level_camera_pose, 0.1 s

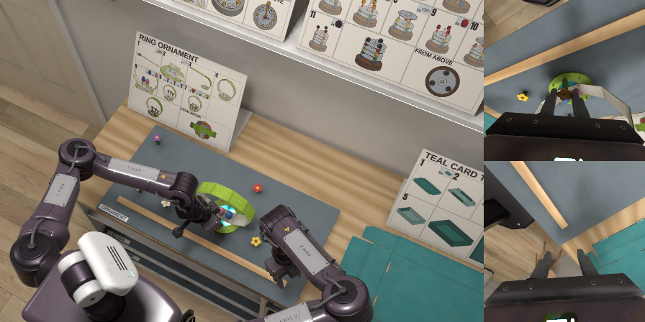R 121 1471 432, 14 97 -21, 84 0 54, 50. L -95 1523 631, 28 94 20, -57 0 82, 29. Base. Camera 2398, -1 87 48, 100 1 0
R530868358514597479584500554050 L476881408528594520443500582029 B500500500

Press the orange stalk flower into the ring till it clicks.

L477881408528594520443500582000
